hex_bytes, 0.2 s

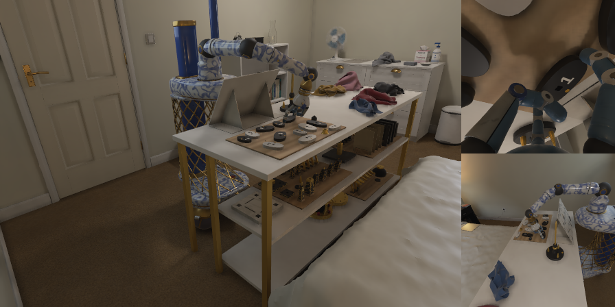R 329 473 1491, -21 97 15, -79 -26 56, 95, tips 0 26 96, 60 35 147, -61 35 147. Base. Camera 1249, -2 40 92, 100 5 0

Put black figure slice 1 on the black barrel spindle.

8008008008008008007328008008007D37DD7FE8317E57FE800800800
